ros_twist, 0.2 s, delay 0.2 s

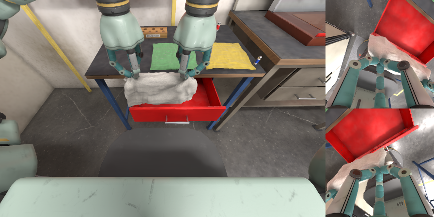R 383 -82 964, 1 0 -100, -87 -50 -1, 0, tips 0 -8 144, 10 4 143, -5 2 144. L 383 81 966, 0 0 -100, 86 -50 0, 1, tips 0 8 145, 11 -5 145, -5 -2 144. Base. Head 0 55. Camera 102 -11 1188, 57 1 -82, 0 -100 -1

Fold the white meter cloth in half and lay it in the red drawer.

right_twist: {linear: {x: 0.005, y: 0.019, z: -0.002}, angular: {x: -0.01, y: 0.01, z: 0.00}}
right_gripper: {position: 0.000}
right_thumb: {thumb_x: 0.000, thumb_y: 0.000, thumb_z: 0.000}
right_index: {index_x: 0.000, index_y: 0.000, index_z: 0.000}
right_middle: {middle_x: 0.000, middle_y: 0.000, middle_z: 0.000}
left_twist: {linear: {x: 0.005, y: 0.018, z: -0.005}, angular: {x: -0.02, y: 0.01, z: 0.00}}
left_gripper: {position: 0.000}
left_thumb: {thumb_x: 0.000, thumb_y: 0.000, thumb_z: 0.000}
left_index: {index_x: 0.000, index_y: 0.000, index_z: 0.000}
left_middle: {middle_x: 0.000, middle_y: 0.000, middle_z: 0.000}
cmd_vel: {linear: {x: -0.068, y: -0.064}, angular: {z: 0.00}}
head: {pan: 0.00, tilt: 0.00}
